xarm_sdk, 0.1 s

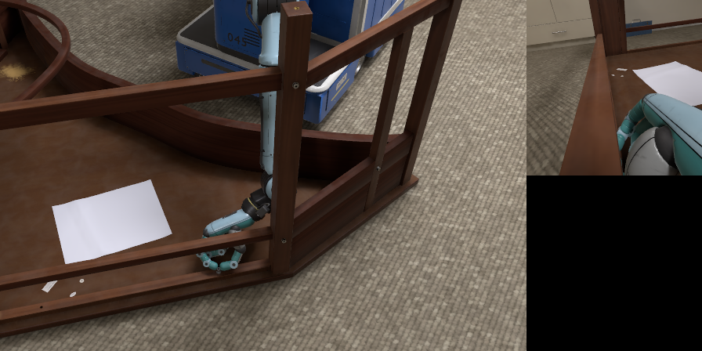R 972 313 49, 59 25 -76, 39 -92 0, 0, tips 20 43 128, 22 65 130, 8 53 74, -12 51 66, -26 50 61. Camera 1666 824 1287, -60 -34 -72, -51 86 2
arm.set_servo_cartesian([972.5, 313.0, 48.7, 179.7, -40.1, 23.0])
arm.set_gripper_position(0)
arm.move_thumb(20.3, 43.3, 128.3)
arm.move_index(22.0, 65.2, 130.2)
arm.move_middle(7.8, 53.3, 74.4)
arm.move_ring(-12.0, 51.3, 66.3)
arm.move_little(-26.1, 49.5, 60.7)

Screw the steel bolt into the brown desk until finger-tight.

arm.set_servo_cartesian([973.5, 312.9, 48.5, 179.7, -40.1, 23.7])
arm.move_thumb(20.9, 44.8, 127.3)
arm.move_index(22.6, 64.2, 129.2)
arm.move_middle(7.8, 53.2, 74.7)
arm.move_ring(-12.3, 50.8, 66.2)
arm.move_little(-25.3, 48.6, 61.3)
